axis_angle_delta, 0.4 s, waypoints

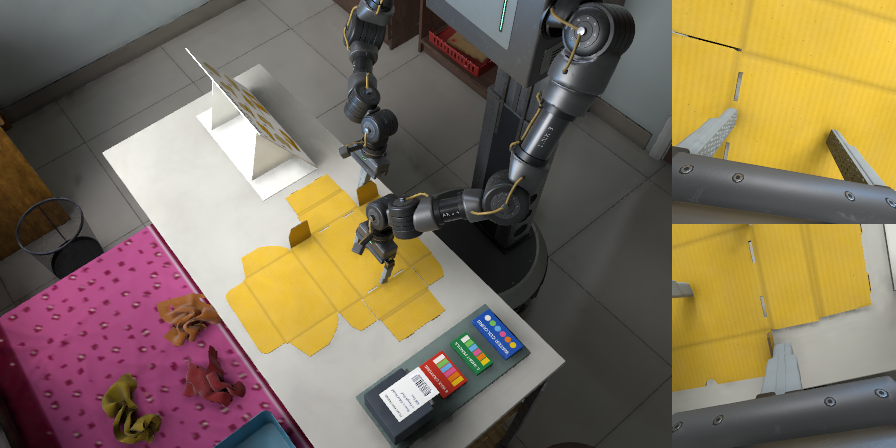R 397 -87 65, 31 2 -95, 2 -100 -1, 0. L 511 110 17, 25 0 -97, 2 -100 0, 110. Base. Camera 962 822 1522, -25 -48 -84, -83 55 -7

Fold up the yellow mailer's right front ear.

right position: 0.2 3.7 -1.8; rotation: 0.95 0.03 0.32 10.2
left position: 0.0 0.1 -0.6; rotation: -0.05 1.00 -0.01 0.1; gripper: 11.0
base: 0.0 0.0 0.0
